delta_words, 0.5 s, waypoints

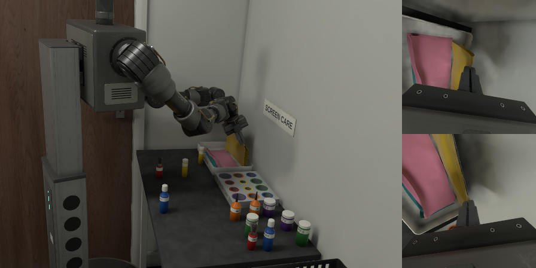R 244 656 1717, 46 88 11, 86 -47 21, 2. L 202 656 1882, 45 88 11, 86 -47 21, 2. Base. Camera 797, 3 34 94, 100 -7 0

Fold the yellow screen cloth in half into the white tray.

R left 9 down 20 near 2 tipaway 0 close 2 L left 9 down 20 near 2 close 2 B500500500
